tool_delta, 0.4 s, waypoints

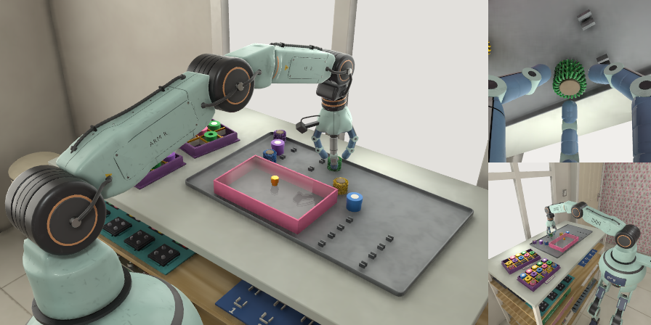R 223 698 1179, 9 100 4, 17 -6 98, 44, tips 0 -30 147, 26 15 147, -26 15 147. Base. Camera 737, -1 52 86, 100 2 0

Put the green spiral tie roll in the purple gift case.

R501500502500500500498t500502500i499499500m501499500 B500500500
